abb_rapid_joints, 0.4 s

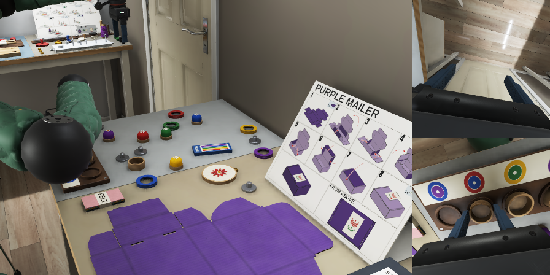R joints 88 59 -99 140 -99 84 -99, 500 -203 34, 0 0 -100, 0 100 0, 54. L joints 99 58 -89 95 95 -98 37, 810 416 232, 0 0 -100, 0 100 0, 110. Torso joints 553. Base. Camera 321 -1417 647, 39 81 -43, 90 -44 -1
T_ROB_R: MoveAbsJ [87.9,59.2,-99.0,139.7,-99.4,83.6,-99.1], vmax, fine, tool0;
T_ROB_R: g_MoveTo 54.2;
T_ROB_L: MoveAbsJ [98.8,58.1,-88.7,94.5,95.1,-98.0,36.9], vmax, fine, tool0;
T_ROB_L: g_MoveTo 110.0;
Set_torso [553.1];
Set_base [0.0,0.0,0.0];

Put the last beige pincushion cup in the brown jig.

T_ROB_R: MoveAbsJ [88.2,59.2,-98.7,139.8,-98.8,83.9,-99.0], vmax, fine, tool0;
T_ROB_R: g_MoveTo 63.3;
